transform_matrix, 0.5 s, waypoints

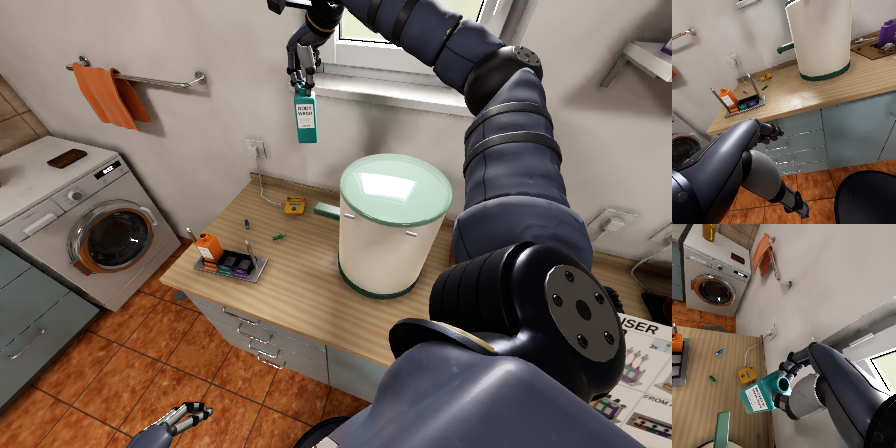R 622 -447 551, 0 1 -100, 99 -13 0, 17, tips 15 32 124, 24 64 125, 6 63 125, -10 43 56, -22 42 50. L 301 122 147, -18 -29 -94, -66 74 -10, 96, tips 15 12 123, 21 -106 124, 4 -106 125, -13 -107 122, -28 -104 102. Base. Head -44 47. Camera 109 -55 775, 49 -47 -73, -69 -72 0
right matrix: 0.134 0.991 -0.004 0.622 0.991 -0.134 0.006 -0.447 0.006 -0.005 -1.000 0.551; gripper: 0.017; thumb: 0.015 0.032 0.124; index: 0.024 0.064 0.125; middle: 0.006 0.063 0.125; ring: -0.010 0.043 0.056; little: -0.022 0.042 0.050
left matrix: -0.727 -0.664 -0.176 0.301 -0.607 0.741 -0.288 0.122 0.322 -0.103 -0.941 0.147; gripper: 0.096; thumb: 0.015 0.012 0.123; index: 0.021 -0.106 0.124; middle: 0.004 -0.106 0.125; ring: -0.013 -0.107 0.122; little: -0.028 -0.104 0.102
base: 0.000 0.000 0.000
head: -0.766 0.821

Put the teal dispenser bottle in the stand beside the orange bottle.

right matrix: 0.135 0.991 -0.002 0.621 0.991 -0.135 0.007 -0.448 0.006 -0.003 -1.000 0.551; gripper: 0.002; thumb: 0.016 0.046 0.119; index: 0.022 0.056 0.122; middle: 0.006 0.056 0.122; little: -0.021 0.042 0.050
left matrix: -0.727 -0.664 -0.176 0.301 -0.607 0.741 -0.288 0.121 0.321 -0.103 -0.941 0.147
base: 0.000 0.000 0.220
